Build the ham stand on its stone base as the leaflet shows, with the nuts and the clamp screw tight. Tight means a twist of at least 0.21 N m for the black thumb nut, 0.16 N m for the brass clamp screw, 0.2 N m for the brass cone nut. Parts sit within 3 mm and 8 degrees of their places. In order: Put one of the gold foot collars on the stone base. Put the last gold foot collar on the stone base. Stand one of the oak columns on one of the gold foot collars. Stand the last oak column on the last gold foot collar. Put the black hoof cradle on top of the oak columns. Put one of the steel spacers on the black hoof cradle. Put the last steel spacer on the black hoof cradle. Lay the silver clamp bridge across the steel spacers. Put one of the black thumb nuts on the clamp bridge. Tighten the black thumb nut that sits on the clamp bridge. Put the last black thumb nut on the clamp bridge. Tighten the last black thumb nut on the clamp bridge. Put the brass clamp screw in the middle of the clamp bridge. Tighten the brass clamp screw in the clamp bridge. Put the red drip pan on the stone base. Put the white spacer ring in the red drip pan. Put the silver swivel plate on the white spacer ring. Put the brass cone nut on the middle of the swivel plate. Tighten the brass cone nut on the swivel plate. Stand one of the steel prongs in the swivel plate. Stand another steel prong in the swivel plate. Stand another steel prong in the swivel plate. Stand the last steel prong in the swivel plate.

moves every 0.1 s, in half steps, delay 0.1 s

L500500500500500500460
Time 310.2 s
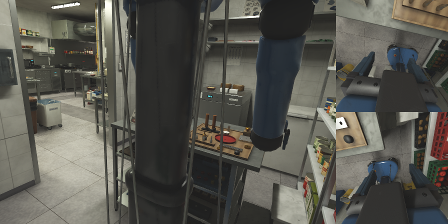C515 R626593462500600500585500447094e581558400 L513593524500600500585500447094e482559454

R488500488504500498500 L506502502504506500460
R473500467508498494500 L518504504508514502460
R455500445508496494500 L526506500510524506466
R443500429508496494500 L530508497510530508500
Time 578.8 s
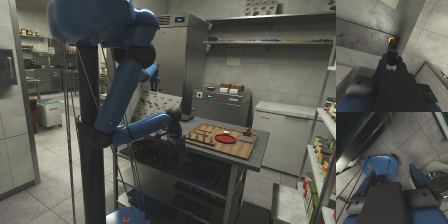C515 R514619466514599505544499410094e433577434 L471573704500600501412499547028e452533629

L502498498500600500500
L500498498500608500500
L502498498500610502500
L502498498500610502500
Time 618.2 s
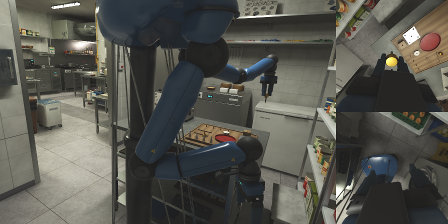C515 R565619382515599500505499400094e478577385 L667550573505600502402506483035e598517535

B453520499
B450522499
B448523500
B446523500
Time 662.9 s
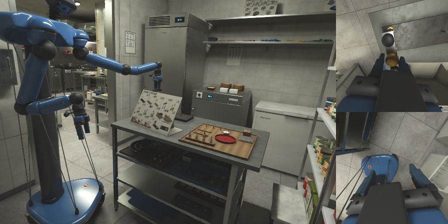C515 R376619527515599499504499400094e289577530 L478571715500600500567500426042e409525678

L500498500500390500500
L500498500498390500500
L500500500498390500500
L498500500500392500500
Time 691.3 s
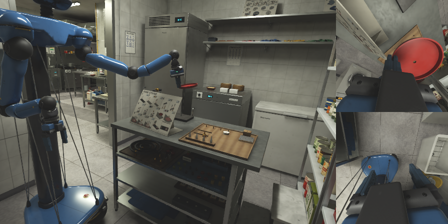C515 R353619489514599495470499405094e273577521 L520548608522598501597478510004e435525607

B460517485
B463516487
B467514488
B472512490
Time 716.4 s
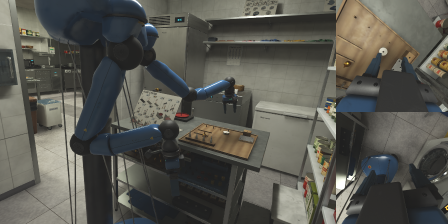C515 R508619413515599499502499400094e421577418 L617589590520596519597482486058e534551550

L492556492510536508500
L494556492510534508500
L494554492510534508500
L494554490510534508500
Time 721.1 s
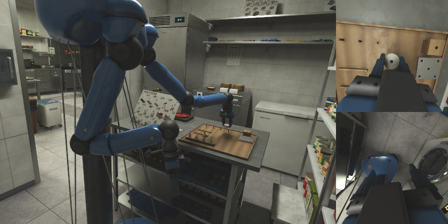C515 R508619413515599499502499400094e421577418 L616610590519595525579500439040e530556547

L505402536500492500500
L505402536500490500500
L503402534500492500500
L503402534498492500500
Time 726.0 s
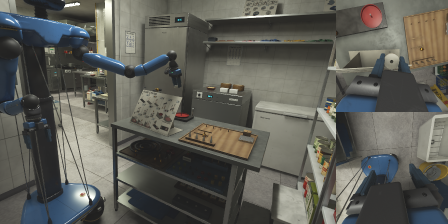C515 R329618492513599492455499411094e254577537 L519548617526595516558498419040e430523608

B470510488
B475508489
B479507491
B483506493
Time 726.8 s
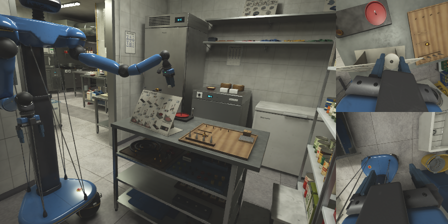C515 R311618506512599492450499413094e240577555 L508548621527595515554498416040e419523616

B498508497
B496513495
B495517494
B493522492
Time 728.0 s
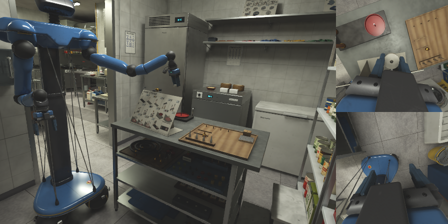C515 R315619536512599491443499418094e248577590 L521548633528595513546498411040e432523637

B486547482
B485548482
B485548482
B485548482
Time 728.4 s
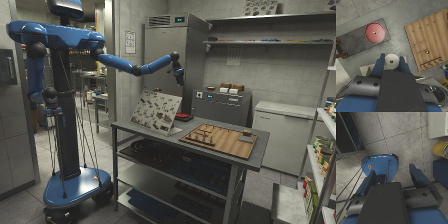C515 R319619555511599490439499421094e254577613 L530548641529595511541498409040e441523649

B485548482
B486546483
B487544483
B487542484
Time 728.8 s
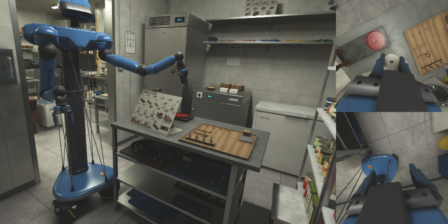C515 R324618575510599489435499424094e262577636 L539548649529595509536498407040e450523662

B488540485
B489536487
B490533487
B490529489
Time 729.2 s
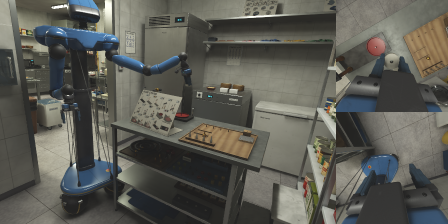C515 R329618590510599489431499428094e270577654 L547548654530595508532498405040e459523672

B492526490
B493521492
B495517494
B496512496
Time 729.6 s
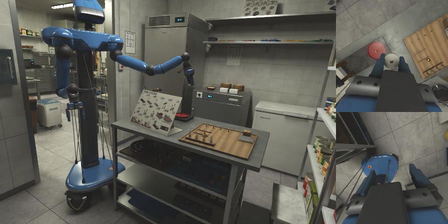C515 R332618601510599489429499430094e276577667 L552548658530595507529498404040e465523678

B498507497
hold
hold
hold
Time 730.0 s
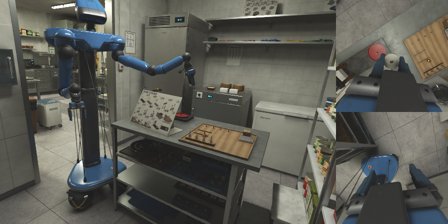C515 R333618604509599489428499430094e278577670 L554549659530595507528498404040e467523680

hold
hold
hold
hold
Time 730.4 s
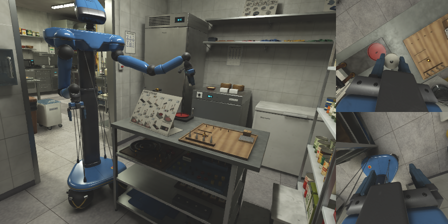C515 R333619603510599489428499430094e277577670 L554548659530595507528498404040e467523680

hold
hold
hold
hold
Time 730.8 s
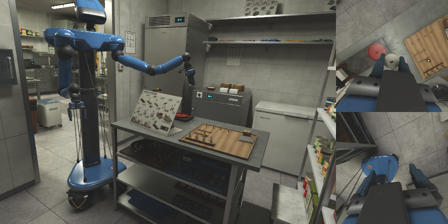C515 R333619604510599489428499430094e277577670 L554548659530595507528498404040e467523680

L496526512500496500500
L490554524500490500500
L485578534500486500500
L481590540500486500500
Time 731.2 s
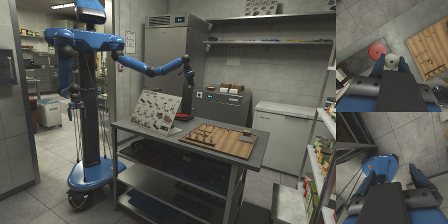C515 R333619604510599489428499430094e277577670 L553554661530595508532498405040e466528681

L479598542502484502500
L481598544502484502500
L481596544502484500500
L479596542502484500500
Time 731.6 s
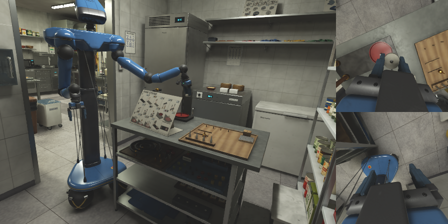C515 R333619604509599489428499430094e277577670 L549575670527595512543499410040e460543686

L481594540500486500500
L483590538500486500500
L485578532500488500500
L490562522500492498500
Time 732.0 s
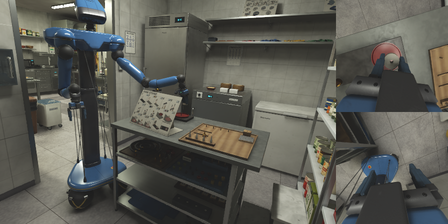C515 R333619604510599489428499430094e277577670 L545596679526595516553500415040e454553691

L494544514
L496530506502498500500
L498514502
hold
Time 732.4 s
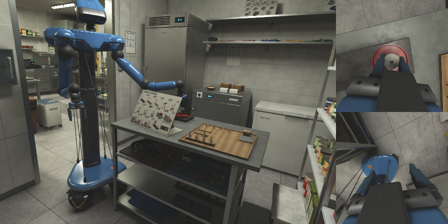C515 R333619604510599489428499430094e277577670 L543607683525595517556500417040e451556692

hold
hold
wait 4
L484498488496500498500
L472500477492500496500
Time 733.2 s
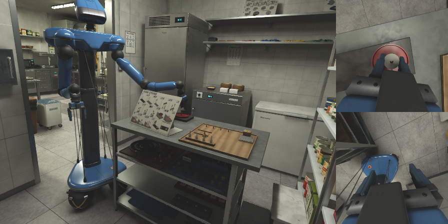C515 R333619604510599489428499430094e277577670 L543608683525595518556500417040e451556692

L474506482494500496500
L482508488496500498500
L492510492
L498510498
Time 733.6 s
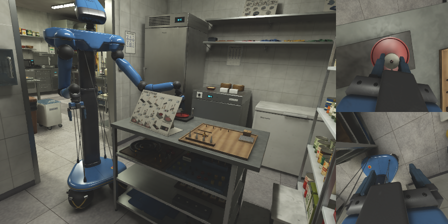C515 R333619604510599489428499430094e277577670 L538608679528595514556495417040e445562692

L500510500
L500512500
hold
L500500500500500498500
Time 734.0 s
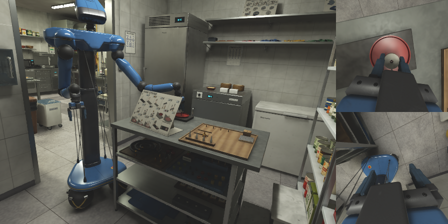C515 R333619604509599489428499430094e277577670 L538611678528595513556495417040e445562692

hold
hold
L498504502
L498510504
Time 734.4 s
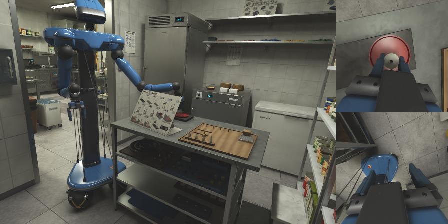C515 R333619604510599489428499430094e277577670 L538611678529595513556495417040e445562692

L498514504
L498514502
L498510502
hold
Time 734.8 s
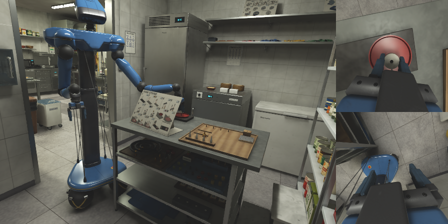C515 R333619603509599489428499430094e277577670 L538614679529595513556494417040e444563693

hold
L498506502504500504500
L500512500506500506500
L500520498506500504500
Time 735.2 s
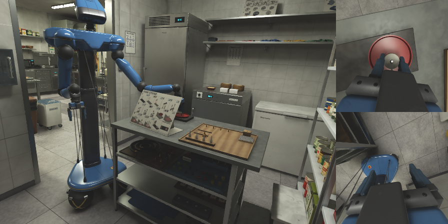C515 R333619604510599489428499430094e277577670 L538615679528595514556496417040e445562692

L500524498504500502500
L500522500
L500516500
L500508500500500500500
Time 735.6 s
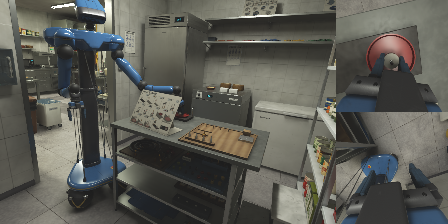C515 R333619604510599489428499430094e277577670 L538620678526595517556500417040e446561691

hold
hold
L500500500500500500514
hold
hold
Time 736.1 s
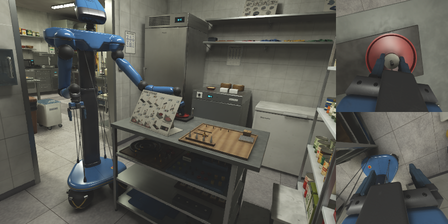C515 R333619604510599489428499430094e277577670 L538621678526595517556500417040e447560691

hold
hold
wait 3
L500470500500500500540
L500438500
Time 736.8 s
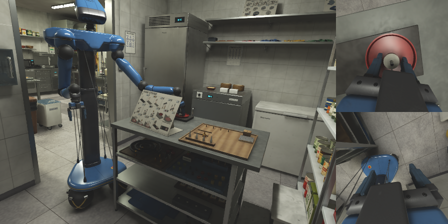C515 R333619604510599489428499430094e277577670 L538621678526595517556500417054e447560691

L502416498
L504406496
L512398488498502502500
L518396478496506502500
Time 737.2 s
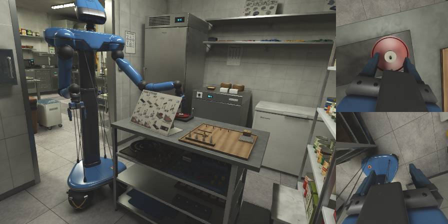C515 R333619604509599489428499430094e277577670 L539604678526595517556499417076e448559691

L522396474496506500500
L524396474496506500500
L523396472494508502500
L521398470494508502500
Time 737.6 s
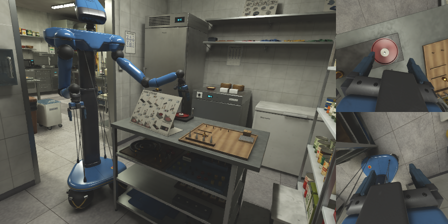C515 R333619604509599489428499430094e277577670 L543581673526596513552497415094e455550688

L521398470494510500500
L519402470494512500500
L517418472494510500500
L512440478496508500500
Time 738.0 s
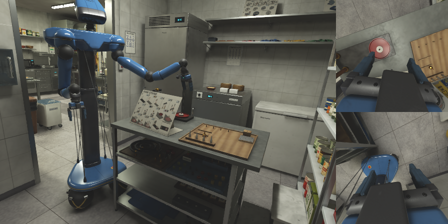C515 R333619604510599489428499430094e277577670 L548559666526596506546493411094e463536684

L506470490
L500490498
hold
L500500500
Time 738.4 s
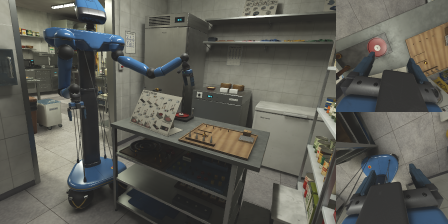C515 R333619604509599489428499430094e277577670 L549551663527596504543492410094e466530683

hold
B502496502
B505489506
B508481510
L496498494500500500500 B511473514
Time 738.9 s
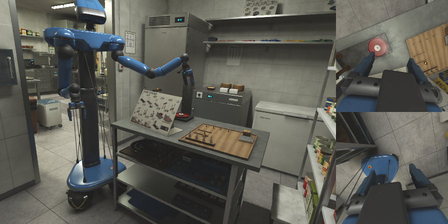C515 R333618602509599488429499430094e277577668 L549551664526596504543491410094e465530682

B514466518
L496496494 B517460521
B520455524
B522450528
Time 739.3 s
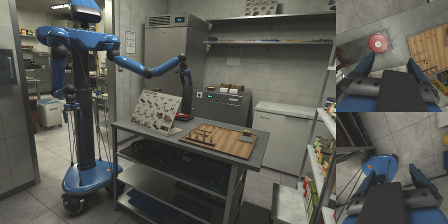C515 R330618588510599489433499426094e271577651 L543551661526596505548491413094e458530676

B524445530
B526442532
B527439533
B528437534
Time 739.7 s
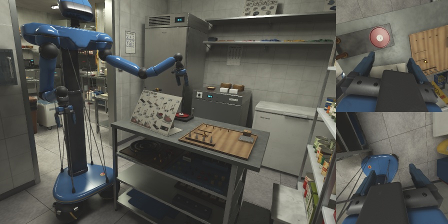C515 R329618565511599490440499420094e264577622 L533551657526596507556491417094e448530664

B528436535
B528437535
B528439534
B527441532
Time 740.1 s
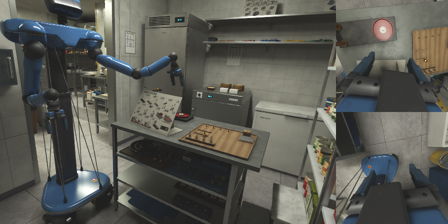C515 R329619537512599492448499414094e258577587 L522550650525596510564491424094e437530648

B525444530
B523447529
B521452527
B518458523
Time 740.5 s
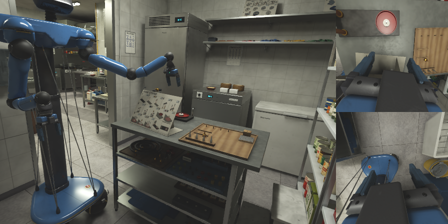C515 R332619513513599493457499410094e257577556 L514551644524596512571492430094e429530634

B515463520
B513470516
B510478512
B506485508
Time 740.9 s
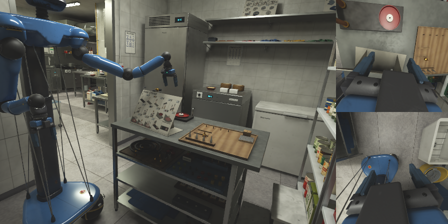C515 R335619497513599494463499407094e257577535 L508550639523596514575492435094e424530624

B502493504
B501498501
B502500500
B504499501
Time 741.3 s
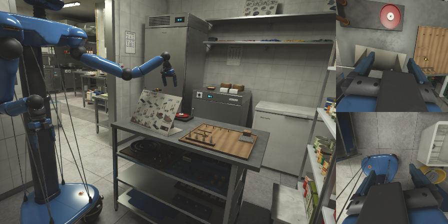C515 R336619493513599494464499407094e258577530 L507550638523596514576492436094e423530621

B505498501
B507497502
B509497502
B510496502
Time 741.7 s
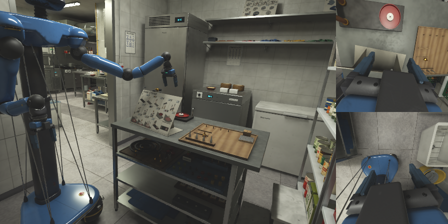C515 R338619492513599494464499407094e259577529 L509551638523596514577491436094e424530620

B512496503
B514495504
B515495504
B516494504
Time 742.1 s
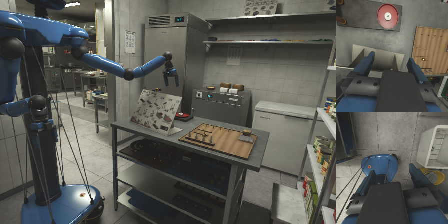C515 R343618489514599494465499406094e264577524 L512550636522596514577491437094e428530617

B518494505
B520493505
B521492505
B523492506
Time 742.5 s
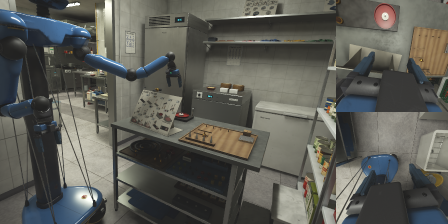C515 R350619483514599494467499406094e270577518 L517551633522596515578491438094e433530613

B524492506
B525491506
B527490507
B528490508
